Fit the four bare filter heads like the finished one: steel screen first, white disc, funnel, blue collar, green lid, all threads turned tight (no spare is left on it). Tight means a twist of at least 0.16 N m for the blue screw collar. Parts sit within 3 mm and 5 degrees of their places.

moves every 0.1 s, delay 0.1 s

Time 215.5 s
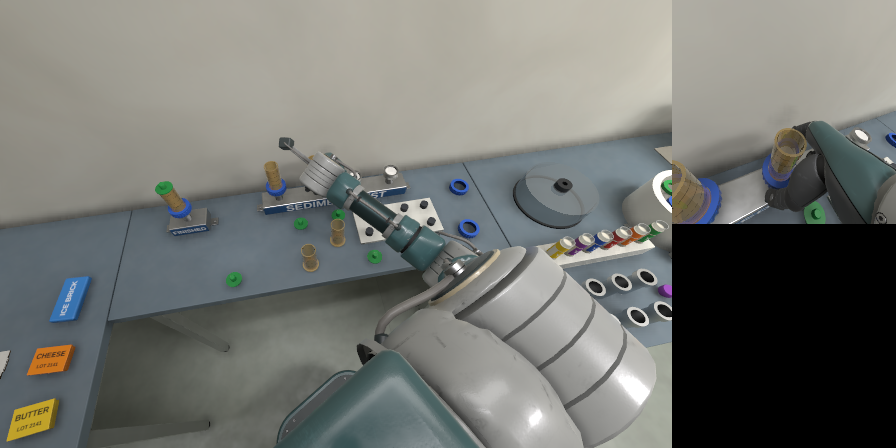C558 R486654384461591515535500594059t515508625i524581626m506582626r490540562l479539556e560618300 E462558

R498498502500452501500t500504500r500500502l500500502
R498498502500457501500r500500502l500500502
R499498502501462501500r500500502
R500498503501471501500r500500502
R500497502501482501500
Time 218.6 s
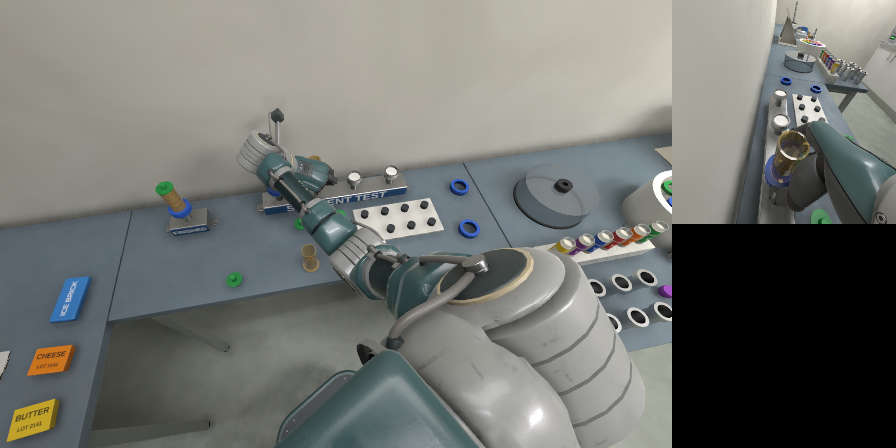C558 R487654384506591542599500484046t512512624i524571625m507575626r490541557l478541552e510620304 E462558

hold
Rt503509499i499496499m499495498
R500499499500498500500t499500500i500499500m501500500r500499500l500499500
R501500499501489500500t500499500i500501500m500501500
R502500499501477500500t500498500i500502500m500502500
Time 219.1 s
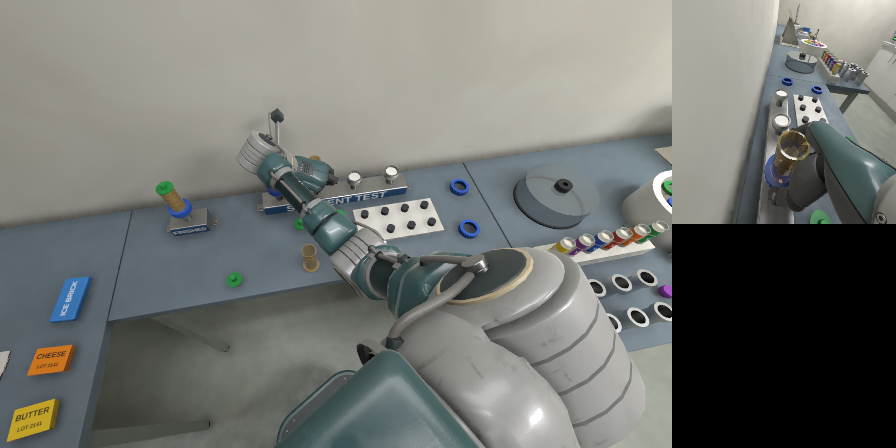C558 R487654384504591542600500491049t512510624i525572625m507576626r490541556l478541551e513621303 E462558

R503500499501462500500t500498500i500503500m500502500e550514490
R503499500501451500500t499498500i500503500m500503500
R502499500501445500500t501497500i500508500m500506500r500500503l501500501
R501498500501443500500t502499500m499505500r500499504l501499505e578490497
R500498501501442500500t502500500i499505500m499503500r500499507
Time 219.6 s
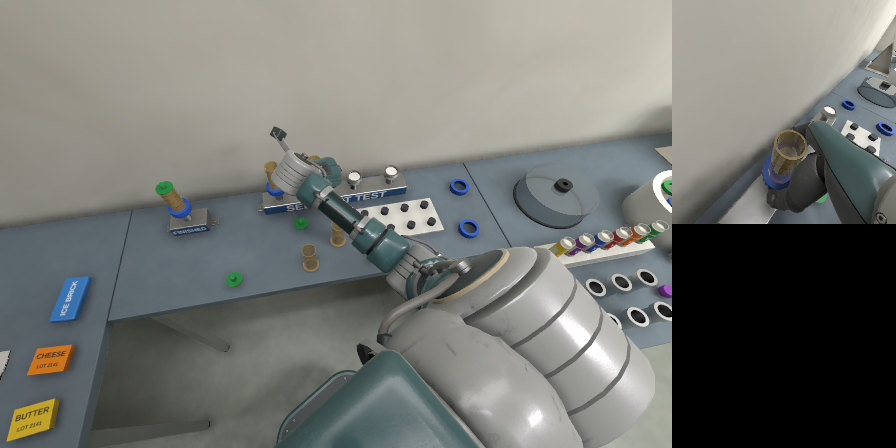C558 R487654384471591531573500569059t513507624i525580625m507582626r490540559l478540553e545624299 E462558

R499499501501444500500t502502500l500499503e570467512
R499498501501453501500t501504500l500500502
R499497501501464501500t501504500r500500502l500500502
R499498501501477501500r500500502
R499498500500487501500t500502500l500500502
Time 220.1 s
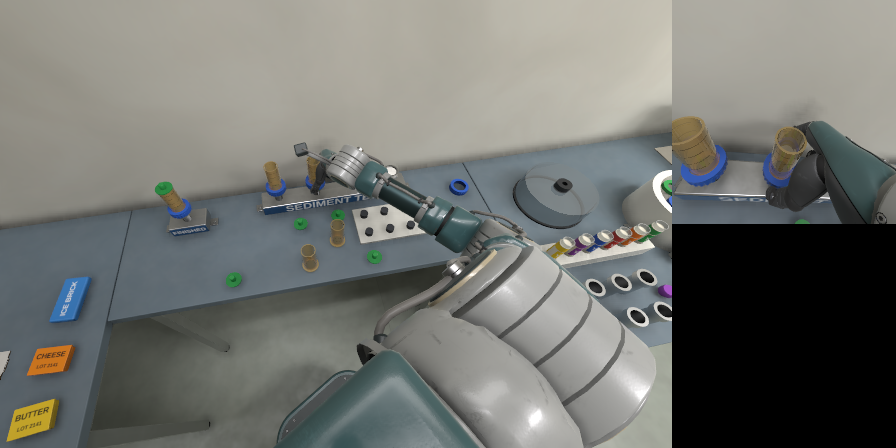C558 R485654384458591503506500600056t515511624i524582625m506582626r490540565l478540558e569610305 E462558

R499499499500494500500
hold
Rm500499499
hold
Rt500503500i500497500m500497500
R501499500t500505500i500495500m500495500
R501499500500501501500i500495500
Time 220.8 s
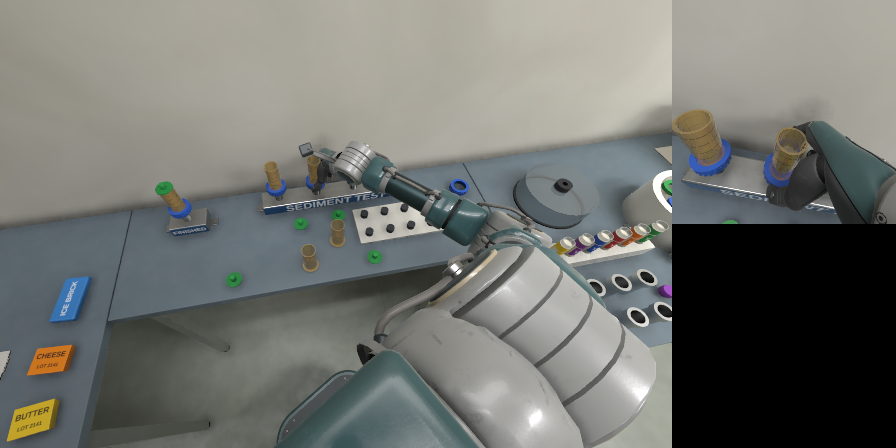C558 R486654384458591500501500600052t515513624i524579625m506579625r490540565l478540559e570608306 E462558

Rt500499500i500495500m500495500
R500499499500502500500i500495500m500495500
R500499498500508500500i500495500m500501500
R500499497500518500500t500508500i500498500m500499500
R500499496500531500500t501516499i499497499m500496499r500501498l501500498
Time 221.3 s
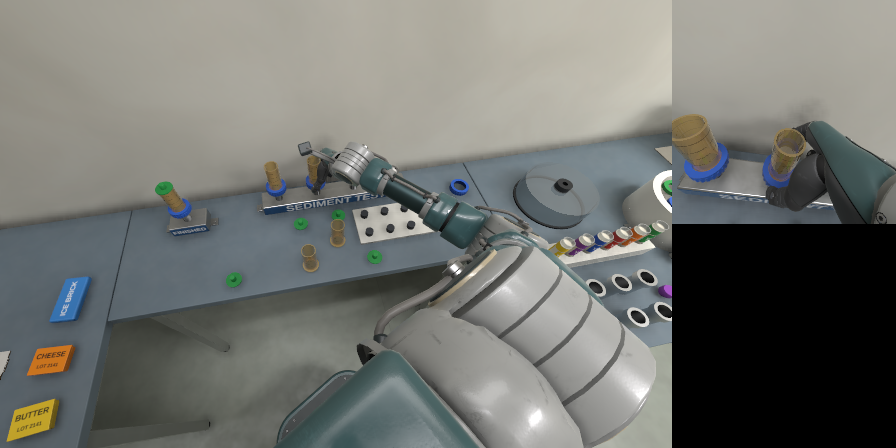C558 R486654384458590506514500599050t514511624i524575626m506577625r490540565l478540559e567612303 E462558

R501499496499542500500t502521497i499493498m500491497r500500497e456532486
R499499497499548500500t504519497i499492498r500500497l501500497e444530490
R498500498500549499500t508519498i499490499m499491498r500500497
R499499498500542499500t511520498i498491499r500500497l500500498
R498500499500533499500t517520498r500500497l500500498
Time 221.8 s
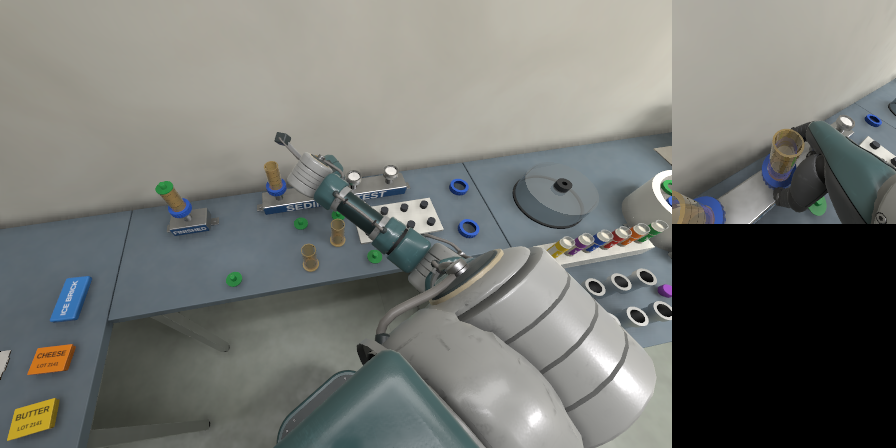C558 R487654384473591533579501562045t506514623i525574626m506574625r490540561l479540556e542625299 E462558

R498500501500522499500t517520498i498491498m500493498r500500497l500501498e471501505
R499500501501513500500
R500500501501506500500t518520498i498491498r500501498l500501498
hold
hold
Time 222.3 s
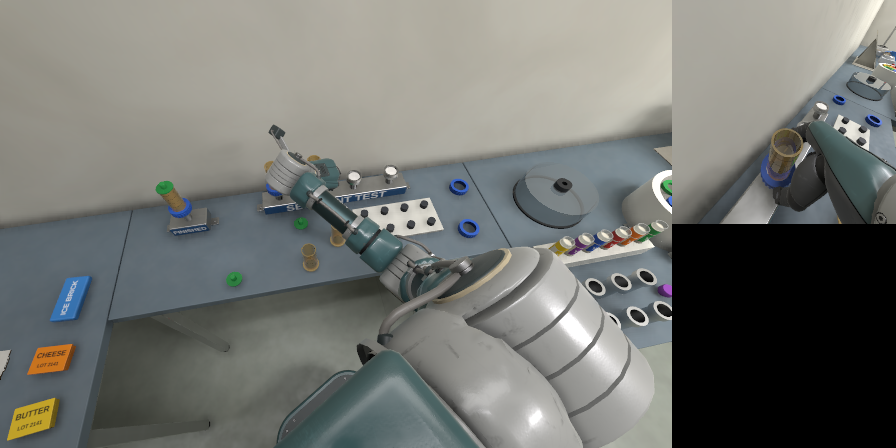C558 R487654383481591538590500544044t506514623i524574626m506574625r491541558l479541553e534626300 E462558

R499500503500502500500t513515499i498493498m499494498l500500499
R499500503500503500500t505505500i499498499m500498499l500501500
Rt500499500i500501500m500501500l500500501
R499499502501502500500t501499500i500502500m500501500
Rt502499500i500502500m500502500
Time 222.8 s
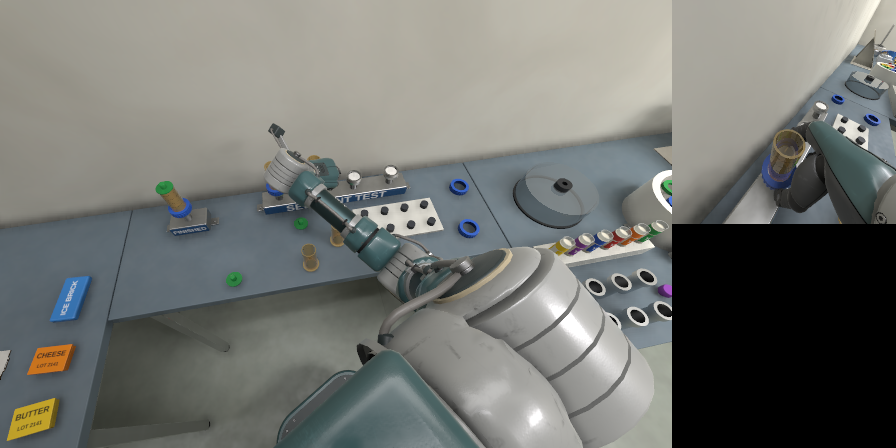C558 R487654384482591538590501543048t504512623i524575625m506575625r491541557l478541553e533626300 E462558

R500498499t502499500i500503500m500503500
R502496496t504496501i500507500m500507500r500500502l500499501
R504493491t508493501i500510500m500509500r500500504l500500502
R507487484t509495501r500499503l500500503
R509482477500499499500t506499501i500504500l500500503
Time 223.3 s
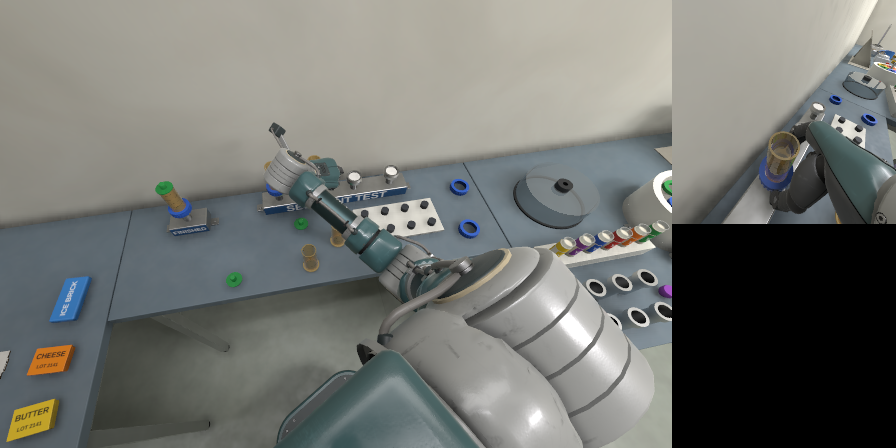C558 R488651380482591538591500542064t511505624i524585625m506584625r491540561l478541555e535626298 E462558

R508482471498495498500t503503500r500500502
R504486467497491496500r500500502l500500502
R499491466495488495500t501502500e518500494
R497494468495486494500r499500504l501499502
R496496470494485493500
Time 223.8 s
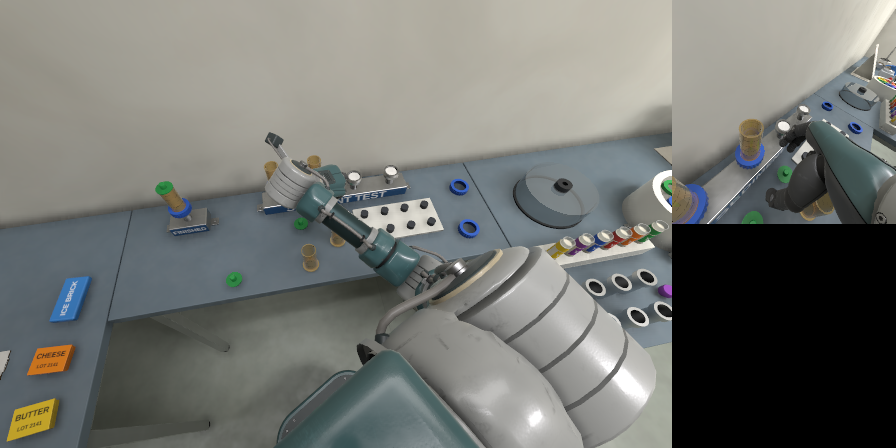C558 R490644364483594530582497557063t514508624i524586625m506585625r490540564l478540558e543627294 E462558

R495498470494484493500r500500502
R494498471494484493500l500499501
R493500471494484493500
R493500472494485493500
R493501472494485494500
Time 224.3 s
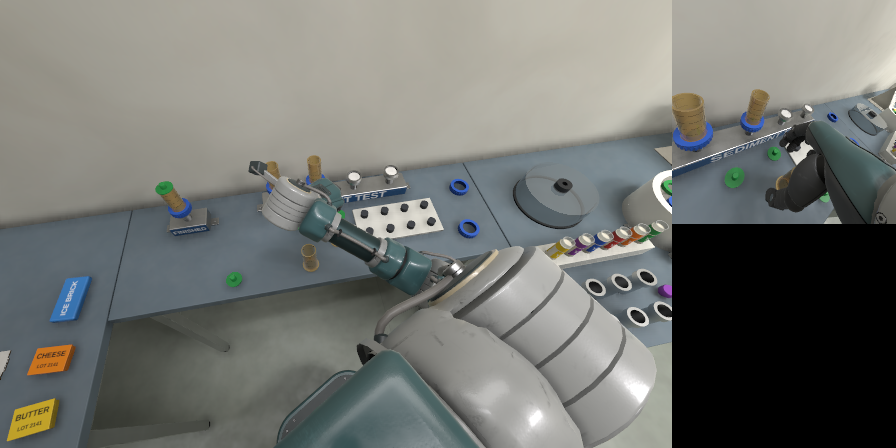C558 R487644349489598515563495578063t515508624i524586625m506585625r490540566l478539560e548627293 E462558

R493502471494485494500
R493503471494484494500e507497502
R492504471494484494500
R492505472495486494500
R493508476496490495500
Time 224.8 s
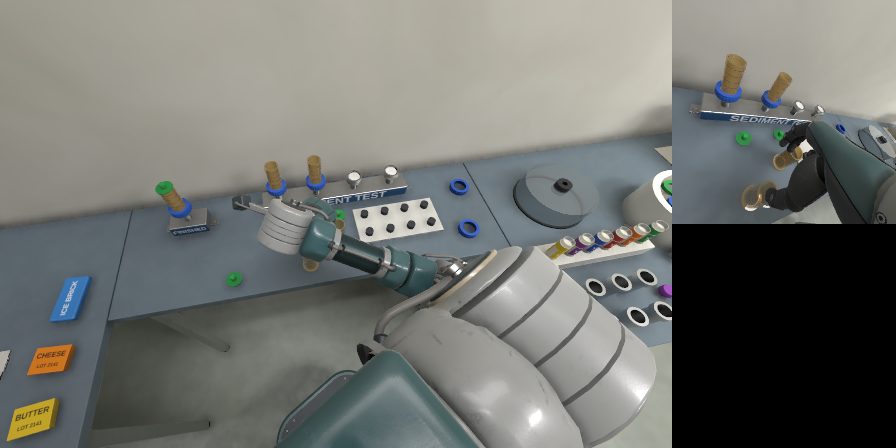C558 R483646334497600502539499592063t515508624i524586625m506585625r490540566l478539560e551626292 E462558

R495509483498494497500
R498506491
hold
hold
hold
hold
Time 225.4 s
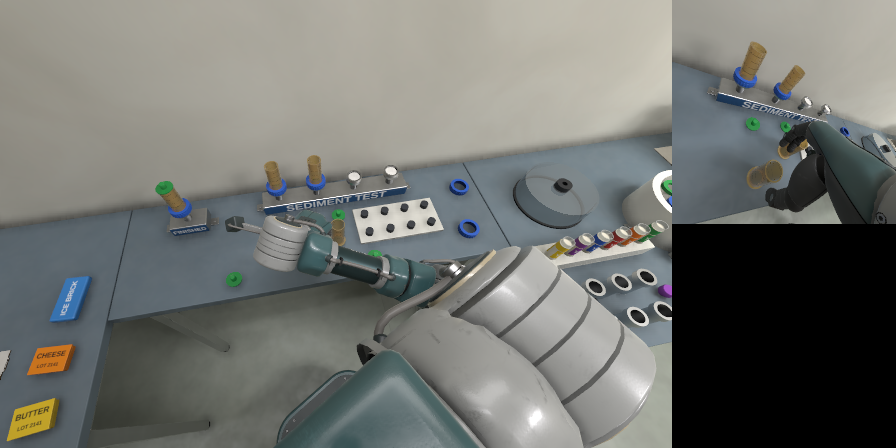C558 R482649330500600500534500594063t515508624i524586625m506585625r490540566l478539560e551627291 E462558

R500507499t500506500i499495500m500495500
R501514499
R501518499i500495500m500495500
R500517499500500500500t500504500i500495500m500495500
R499513499t500504500i500495500m500495500
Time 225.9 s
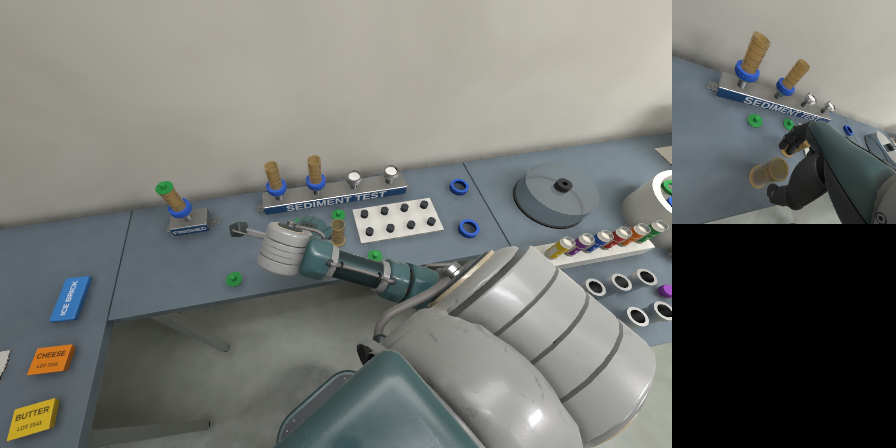C558 R482656330500600500534500594050t515514624i524580625m506579625r490540566l478539560e553627289 E462558

R500508499t500504500i500495500m500496500
R500503499t500504500i500495500m500496500
R500501499t500504500i500495500m500496500
Rt500504500i500495500m500496500
Rt500504500i500495500m500496500
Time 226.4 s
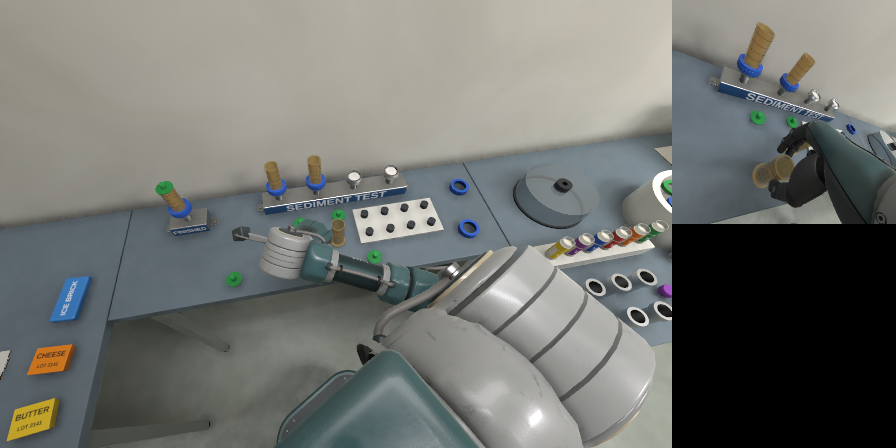C558 R482658330500600500534500594037t515520624i524572625m506572625r490540566l478539560e553627288 E462558

Rt500504500i500495500m500496500
Rt500504500i500495500m500496500
Rt500499500i500495500m500496500
R500498499t501506499i500498499m500498499l501500499
R500494499t501514497i499496498m500497498r500500497l501500497
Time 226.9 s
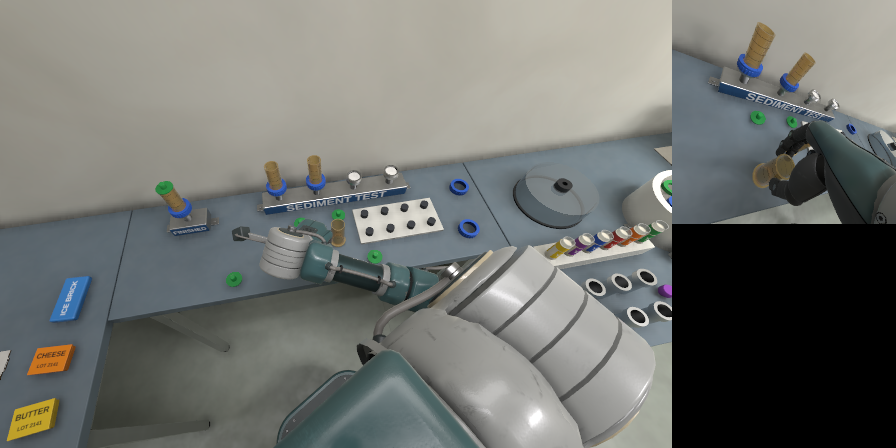C558 R482658330500600500534500594031t515521625i524566626m506568625r490540566l479539560e553627288 E462558

R500488499t502520495i499494498m500495498
R501478501t501517496m500493498r500500497l501500497
R503467504t501516496i499491498m500491498r500500497l501500497
R506459511500499500500r500500497e484508491
R511457520500498500500t501513497i499493498m500492497r500500497l500500498e469518471
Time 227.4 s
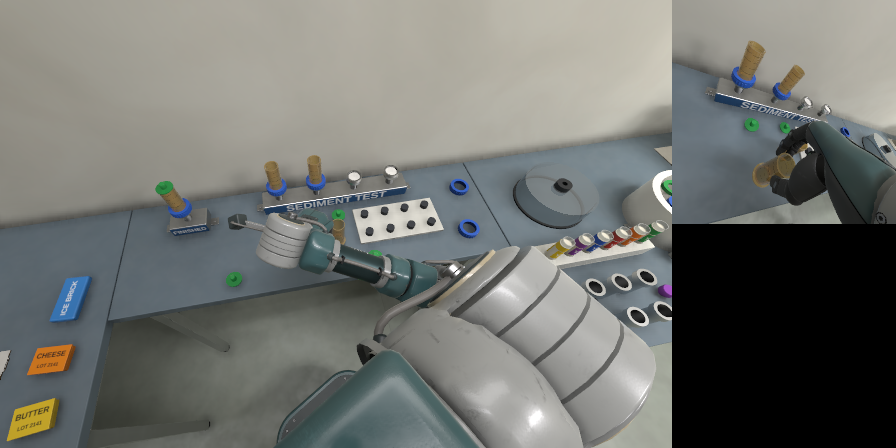C558 R483644333499600500533500594028t515525624i524567625m506569625r491540561l480539555e549628289 E462558

R517463526500497500500t501511498i499494499m500493498r500500497l500500498e471514478
R520468532500497499500t501513497l500501498e483503501
R521473538501497499500t501516496i499493498m499492497r499501498e496494518
R522477541501497500500t501517496i498492498l500501499
R523481542501496500500t501514497i499494498m500493497l500501499
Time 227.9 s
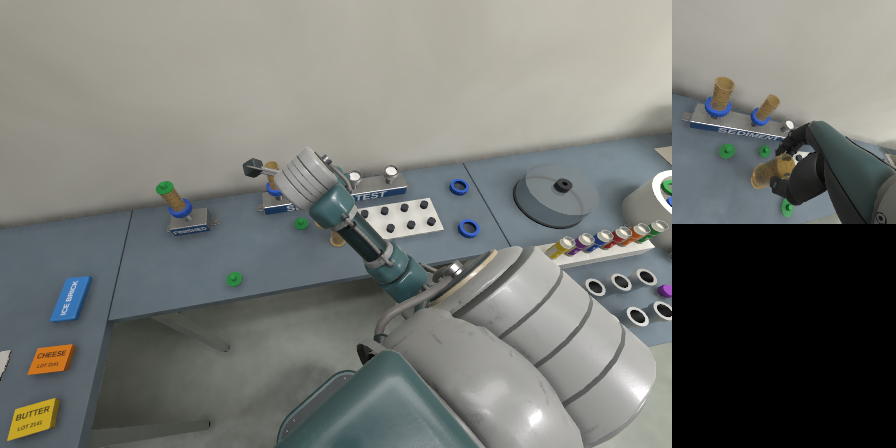C558 R494629351500600500528501596028t515524624i524566625m506568625r490540558l479540552e542629289 E462558

R523485542501496500500t501511498i499495499m500495499r500501499
R523489543501496500500t501513497m500494498l500501499
R523491543501496500500t501515497i499493499m500493498r500502499
R524495544501496500500t502517496i499492498m500492497l500501499
R524499543501496500500
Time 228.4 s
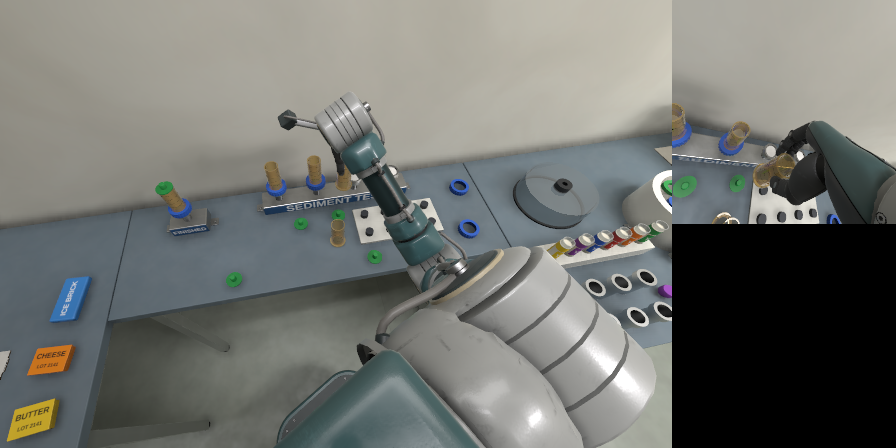C558 R506623374500600500520500598028t515524624i524566626m506569625r490542556l478541551e547623300 E462558

R522504540500497500500r500501499
R518508534501498500500
R512511523501499500500
R507512512
R503508504
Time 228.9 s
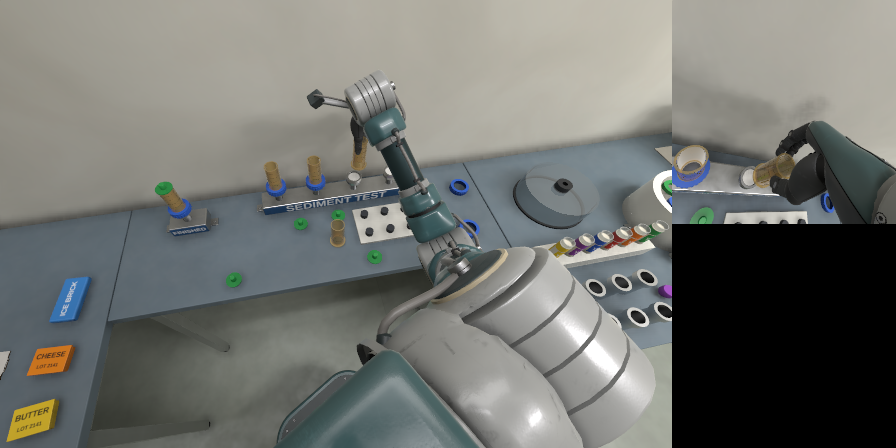C558 R515628390500600499517501599028t515524624i524566625m506569625r490543556l478542551e550619304 E462558

Rt501511497i499495498m500494498
hold
Ri499495499
hold
hold
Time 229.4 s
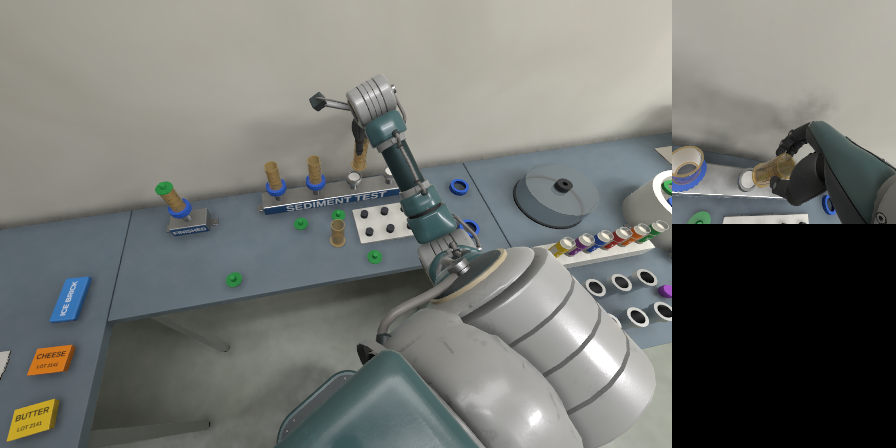C558 R515629390500600500517500599029t515524624i524566625m506569625r490543556l478542551e550620304 E462558

hold
R496503496501499499500e503500499
R493508494
R492512493502500498500
R493513494
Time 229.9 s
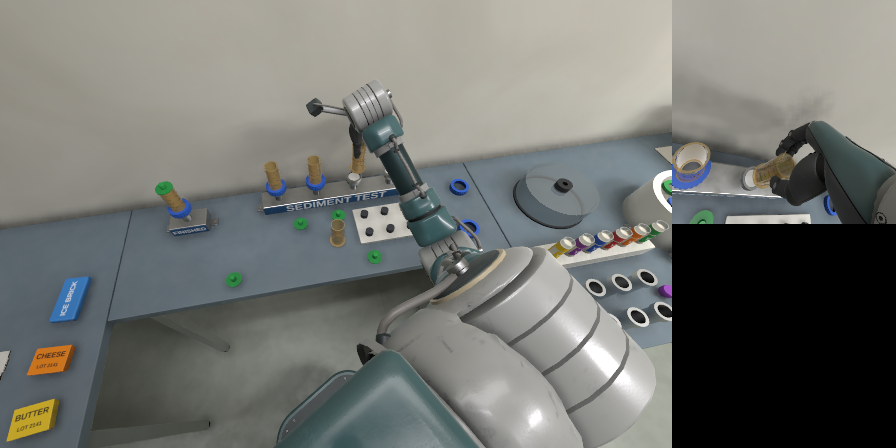C558 R513632389501600501516499599029t515524624i524566625m506569625r490543556l478542551e550621302 E462558

R495512496
R498510498
R500507499
R500505499
R500503498
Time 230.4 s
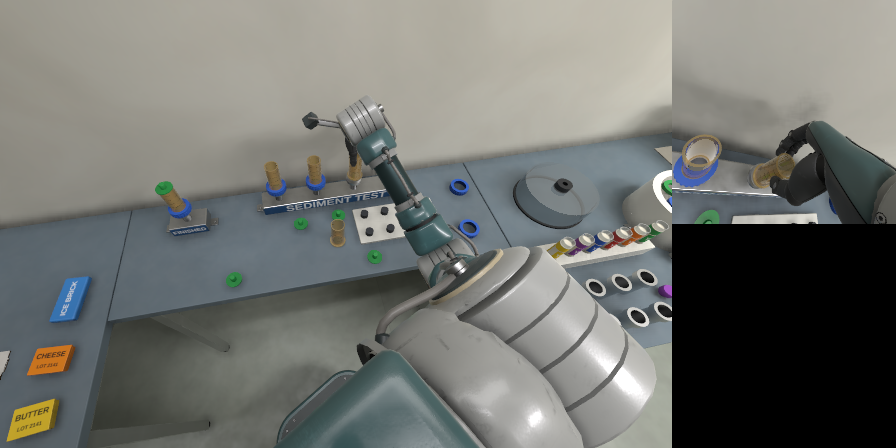C558 R512637388502600502516498599029t515524624i524566625m506569625r490543556l478542551e550622300 E462558

R500503498
Rt501513497i499494498
Rt501515497i498493498m500493498
Rt501516497i498492498m500492498
hold
Rt501516496
hold
R500502498
R500499498
R500495498
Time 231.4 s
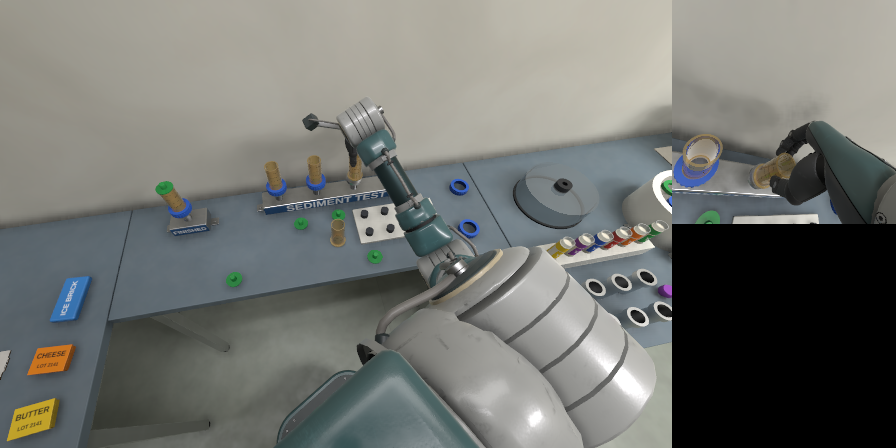C558 R512637388502600502516498599028t515524624i524566625m506569625r490543556l478542551e550622300 E462558

R500490498
R500485499t500510498i499494499m500494498
R500484499
R500486498
R500490498t501511498
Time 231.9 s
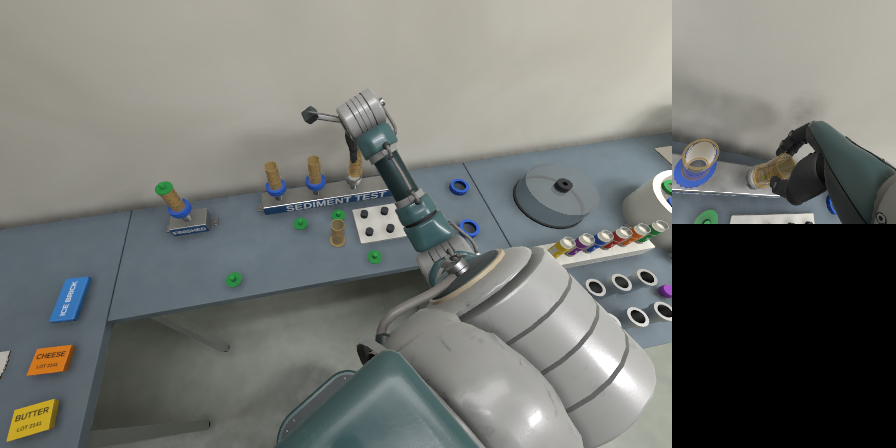C558 R512632388502600502516498599029t515524624i524566626m507569625r490543556l478542551e550621302 E462558

R500494499
R499497499
hold
hold
hold
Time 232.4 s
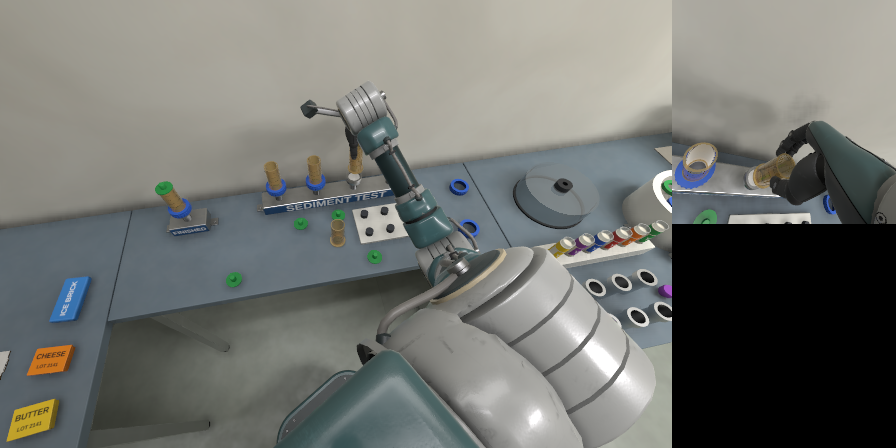C558 R511630388502600502516498599029t515524624i523566626m507569625r490543556l478542551e549621303 E462558

hold
R501503498501500501500
R501507498501500502500
R501510499501500502500
R500511499501500502500
R500510499
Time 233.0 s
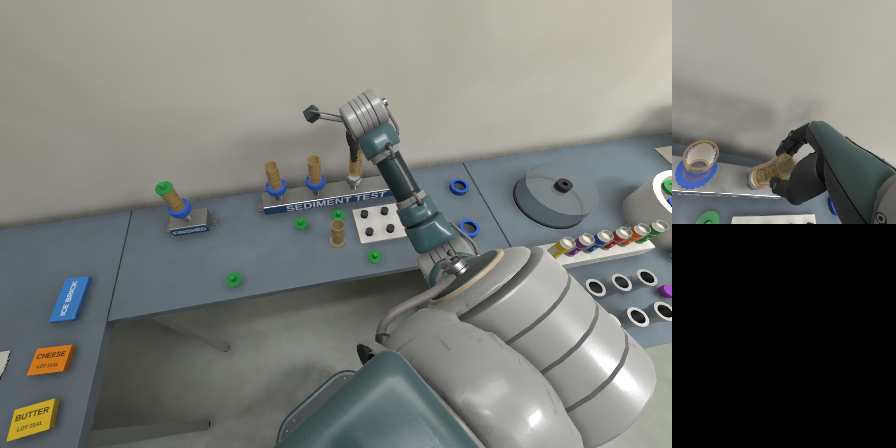C558 R512634388499600503516497599029t515524624i523566626m507569625r490543556l478542551e550622300 E462558

R500508499
R500506499
R500505498
R500503498
R500502498
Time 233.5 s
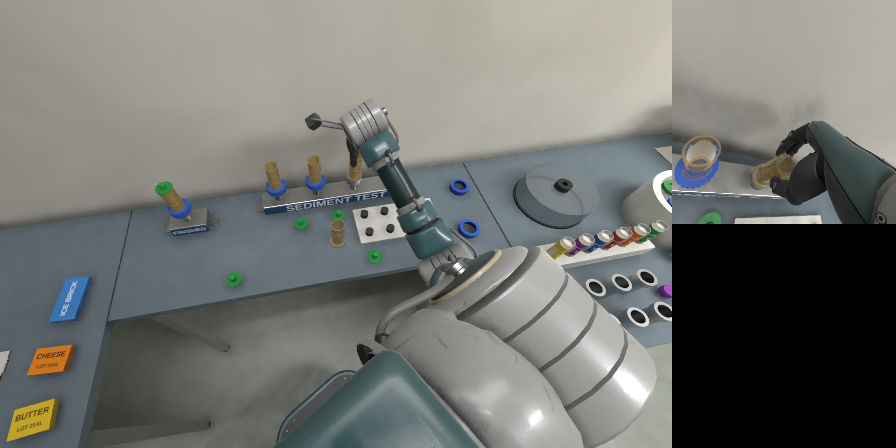C558 R512637388499600503516497599029t515524624i523566626m507569625r490543556l478542551e550623298 E462558

hold
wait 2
R500500499500501500500t501506499i500497499m500497499
Rt500499500i500499500m500499500
Ri500501500m500501500
R499499498t500499500i500502500m500502500
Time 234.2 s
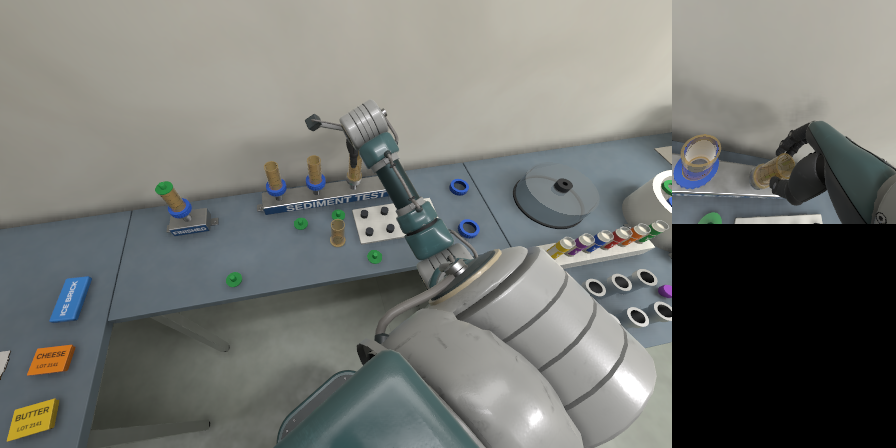C558 R512638388499600503517497598031t515522624i524567626m507569625r490543556l478542551e550623298 E462558

Rt500498500i500503500m500503500
R500498499t500497500i499503500m500503500
R500493499t500492500i499510500m500508500r500499504l500499503
R501488498t500488500i500515500m500513500
R503483497t500485500i500517500m500516500r500498507l501498506
R509481495500500501500t500487500i500514500m500513500r500499504l500499503
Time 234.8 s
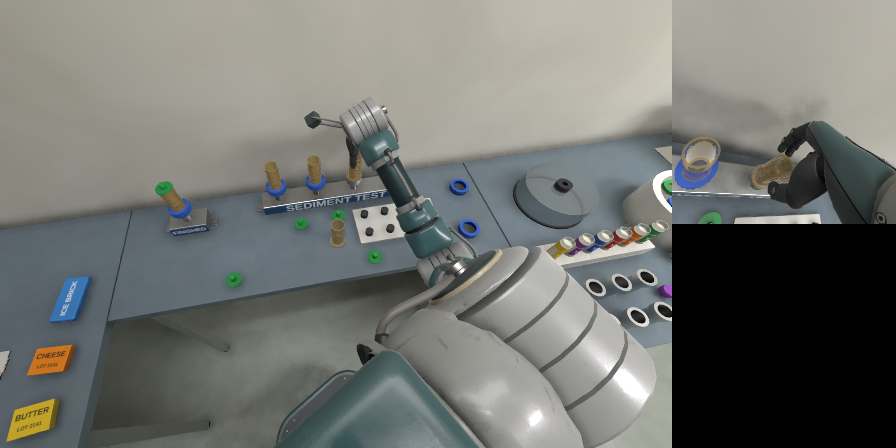C558 R512635388499600503517497598055t515512625i523581626m507582625r490542559l478541553e550623299 E462558

R524489490501500503500r500500504
R539501484501500506500t500497500r500500502l500500502
R548510480501500507500r500500502
R549513479501500508500r500500502
R549516479501500507500r500500502l501500501
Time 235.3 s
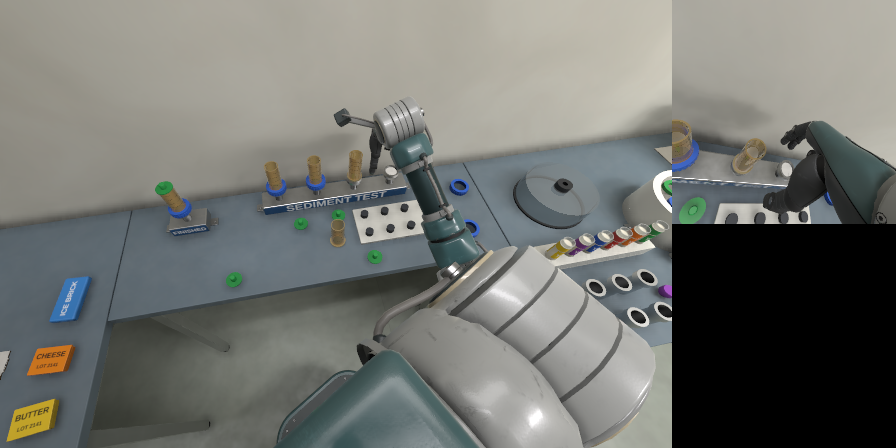C558 R528634381490599504517497598075t515502625i523592626m507592625r490541565l478540558e562625286 E462558

R549518480501500507500
R548519480501499507500l500500501
R548519480501500507500
R548520480501500507500l500499501
R548521481501500507500
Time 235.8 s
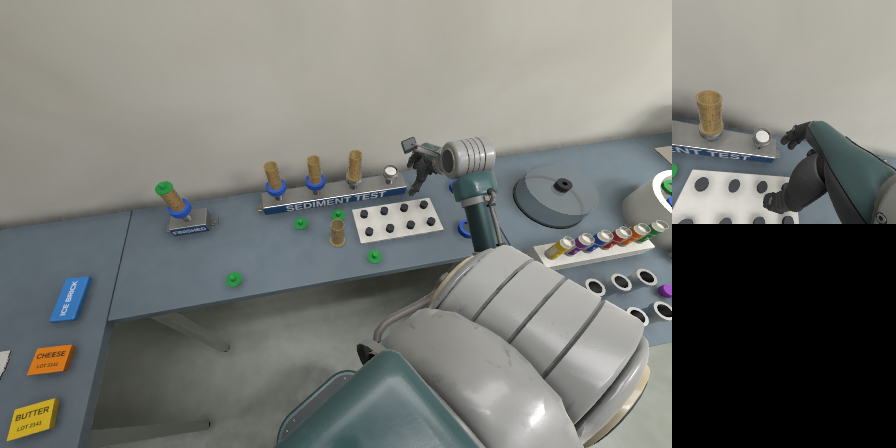C558 R553643372476597506517498599075t515502625i523592626m507592625r490541566l478540559e571625265 E462558

R548521481501500507500
R547522481500500507500
R546522481500500507500
R545523481501500506500
R542523482501500505500
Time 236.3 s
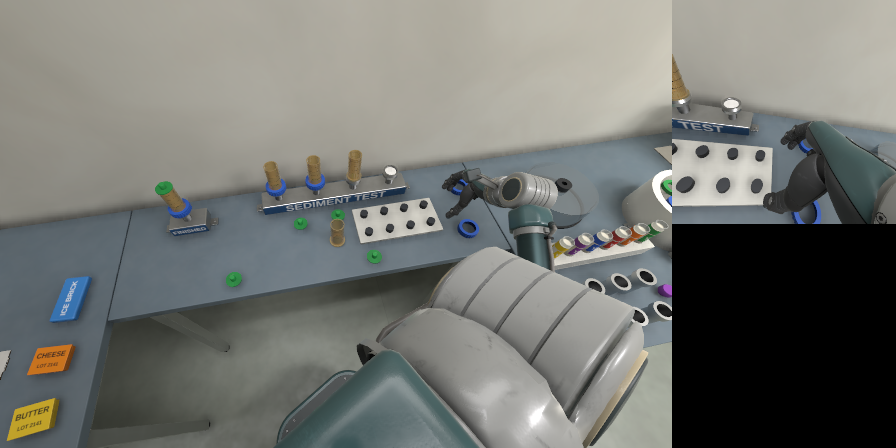C558 R578654362464593507517499599075t515502625i523592626m507592625r490541566l479539560e576621253 E462558

R537523485501500504500
R527519490500500503500
R517514493
R507507496
hold
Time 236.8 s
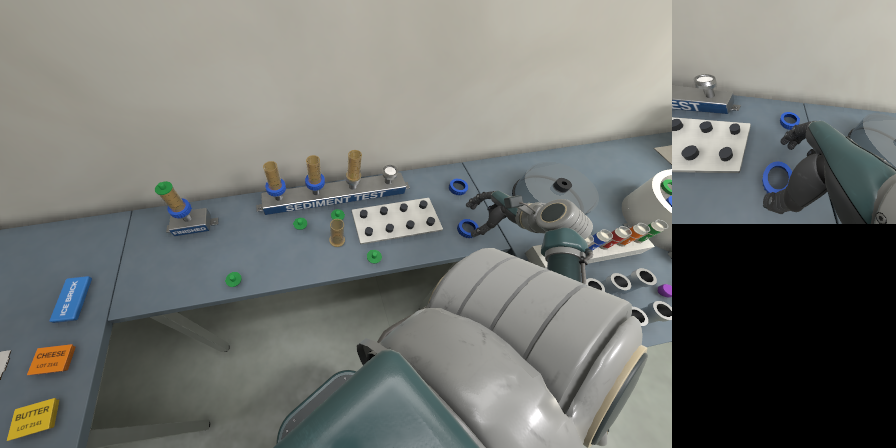C558 R593664356458590507517500599075t515502625i523592626m507592625r490541566l479539560e578620252 E462558

hold
R498500500
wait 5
R499500501
hold
hold
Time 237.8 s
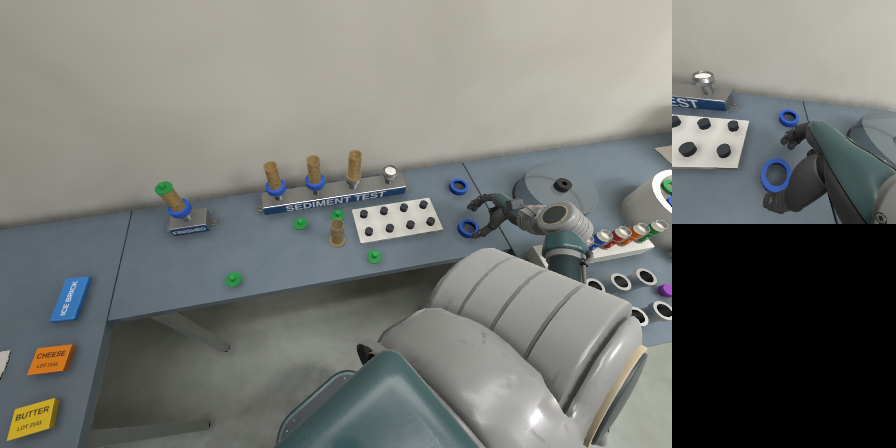C558 R593665356458591507517500599075t515502625i523592626m507592625r490541566l479539560e578620252 E462558

hold
R498499499
hold
hold
hold
R498506499t500504500i500498500m500495500
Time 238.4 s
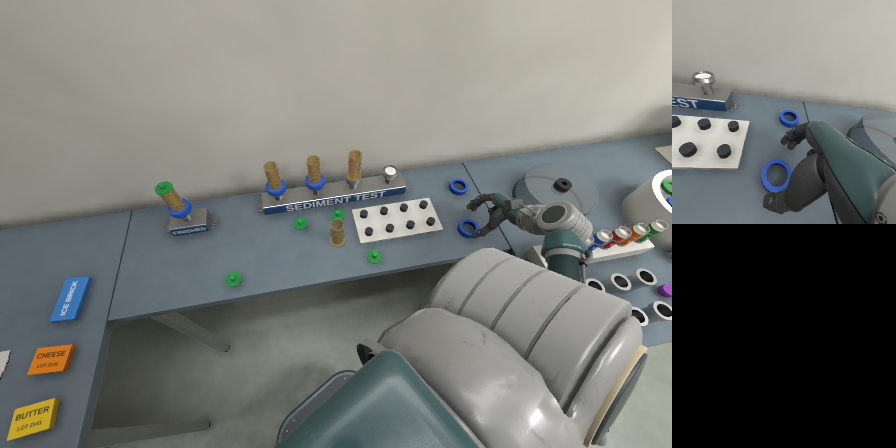C558 R592665356458591507517500599075t515502625i523592626m507592625r490541566l479539560e578620252 E462558

R497512499
R497516499t500504500i500497500m500495500
R498515500t500504500m500495500
R499511500t500504500i500498500m500495500
R499506500t500504500i501497500m500495500
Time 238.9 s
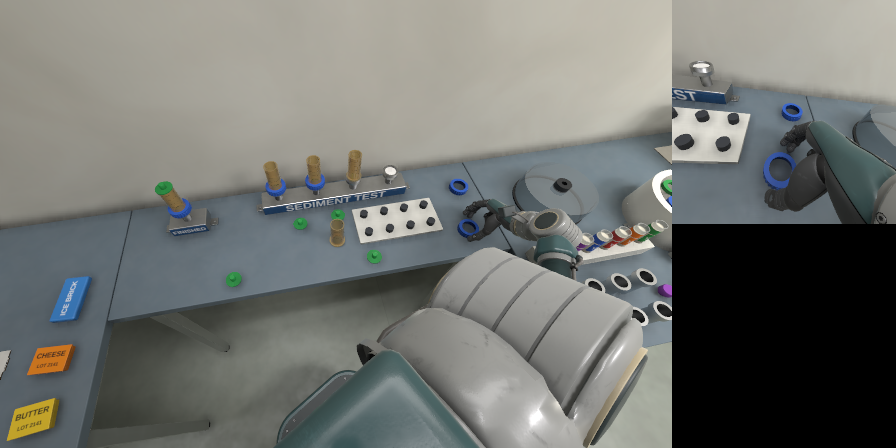C558 R592672356458591507517500599063t515508625i523589626m507584625r490541566l479539560e576621253 E462558

R499503499t500504500m500495500
Rt500504500i500497500m500495500
Rt500504500i500497500m500495500
Rt500504500i500497500m500495500
Rt500499500i500497500m500499500
Ri500496500
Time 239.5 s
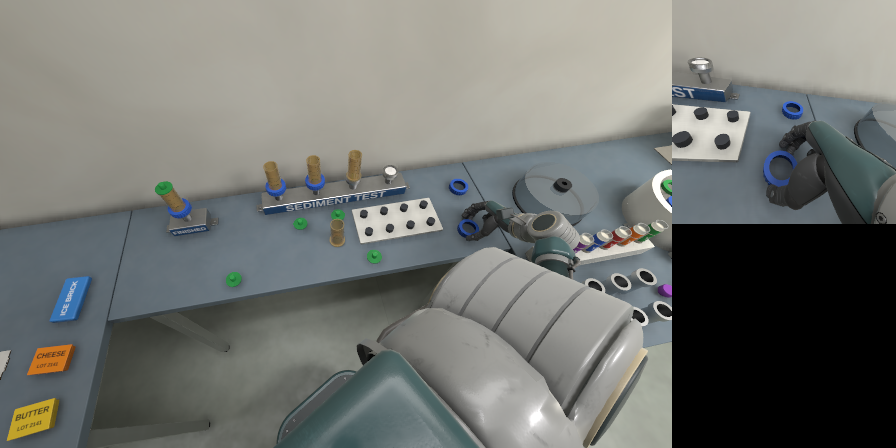C558 R592672356458591507517500599053t515512625i524583626m507577626r490541566l479539560e576622253 E462558

Ri500496500
R499498500i500496500
R499494500i500494500
R498488500i500494500
R493478502500498500500i500493500
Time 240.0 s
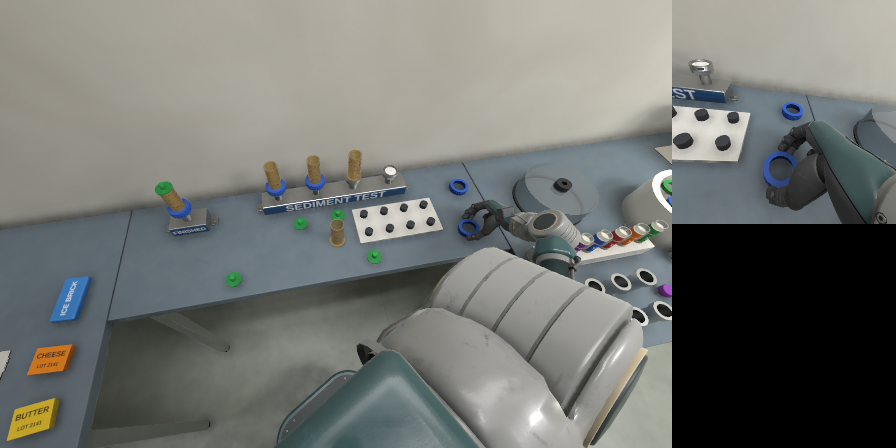C558 R592670356458591507517500599050t515511625i524575626m507577626r490541566l479539560e576621253 E462558

R486470505500497500500i500493500
R475466510500494500500t501506499i500497499m500497499
R465466514500491500500t501514499i499496499m500494499r500500497l500501498
R459467517500489500500t502520498i499493498m499492498l501500497
R457470518500488500500t501518498i499491498r500500497l501501497
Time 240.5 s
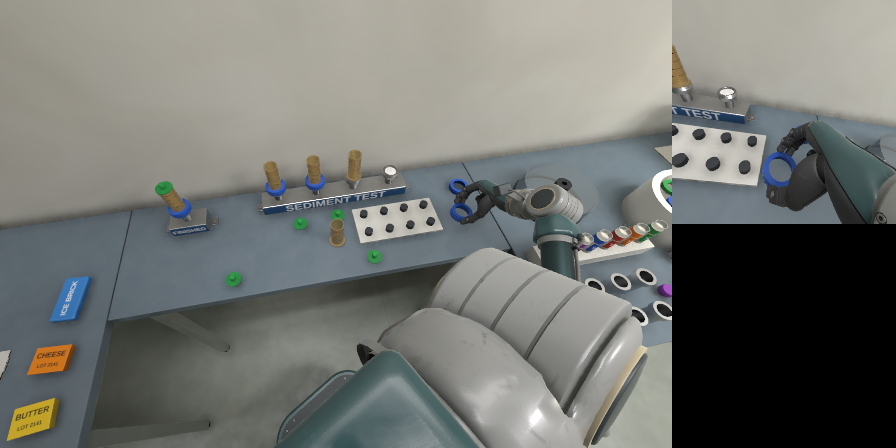C558 R578654361458591502504500600046t515513624i524573626m506575625r490541564l479539558e580619256 E462558

R456472518500488500500t501519498i499488498m500490498r500500497l501501497
R455474518500488500500
R455475518500488501500t501519497r500500497l500500498
R454476519501488501500i499492498m500490497r500500497l500500498
R454477519501487500500i499496499m500488496l500500498
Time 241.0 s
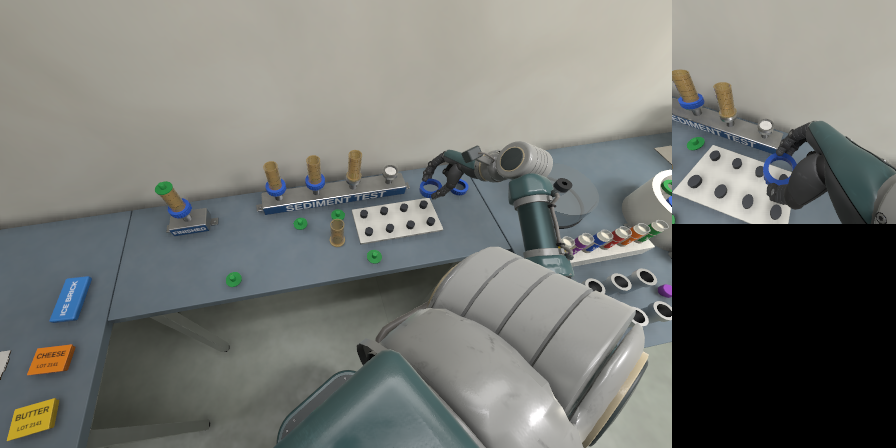C558 R555641371458591493482500598043t515514625i524568625m506576626r491541560l479540554e582616270 E462558

R453478519500487500500t500512498i499499499m500491497r499501497l500501498
R453479519500488500500t500513498i499498499m500490497l500501498
R452480519500488501500t500515498i499497499
R452482518500488501500t500517498i499496500m500488497r500501499l500501499
R452484518501488500500t500518497i499495499
